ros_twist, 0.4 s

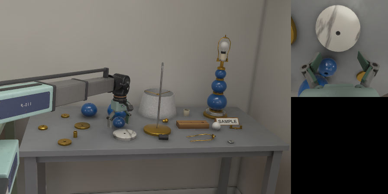R 662 -535 761, 0 0 -100, -45 89 0, 96. Base. Camera -982 -290 1412, 93 -21 -29, -20 -98 7

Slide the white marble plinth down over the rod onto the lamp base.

twist: {linear: {x: 0.001, y: 0.000, z: -0.009}, angular: {x: 0.01, y: 0.01, z: 0.00}}
gripper: {position: 0.096}
cmd_vel: {linear: {x: 0.000, y: 0.000}, angular: {z: 0.000}}
